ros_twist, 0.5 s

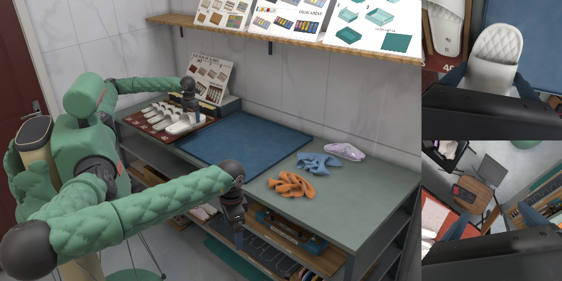R 490 -552 275, 0 0 -100, 0 100 0, 110. L 554 525 159, 0 0 -100, 50 -87 0, 101. Base. Camera 296 -1325 1043, 17 86 -49, 97 -23 -8

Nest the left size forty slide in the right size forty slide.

right_twist: {linear: {x: -0.001, y: 0.000, z: 0.001}, angular: {x: 0.00, y: 0.00, z: 0.00}}
right_gripper: {position: 0.110}
left_twist: {linear: {x: -0.174, y: 0.206, z: -0.035}, angular: {x: -0.01, y: 0.00, z: -0.02}}
left_gripper: {position: 0.091}
cmd_vel: {linear: {x: 0.000, y: 0.000}, angular: {z: 0.000}}
